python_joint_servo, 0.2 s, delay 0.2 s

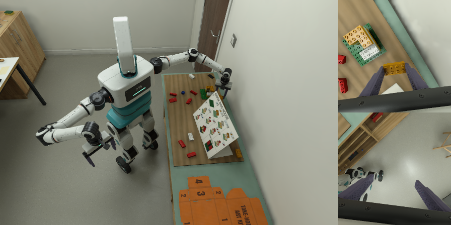R joints 66 88 -36 122 -74 115 -142, 304 -402 332, 0 0 -100, 0 -100 0, 128. L joints 84 77 -101 59 -82 74 95, 411 649 103, 1 0 -100, 91 40 1, 62. Torso joints 388. Base. Camera 876 -525 1336, -41 47 -78, 72 69 3
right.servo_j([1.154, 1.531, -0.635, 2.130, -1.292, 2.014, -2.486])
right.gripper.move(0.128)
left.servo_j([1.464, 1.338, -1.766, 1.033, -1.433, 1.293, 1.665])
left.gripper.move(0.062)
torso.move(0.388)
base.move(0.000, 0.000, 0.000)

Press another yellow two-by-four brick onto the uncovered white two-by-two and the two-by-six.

right.servo_j([1.154, 1.529, -0.635, 2.129, -1.292, 2.015, -2.487])
left.servo_j([1.550, 1.625, -1.695, 1.317, -1.535, 1.433, 2.003])
left.gripper.move(0.053)
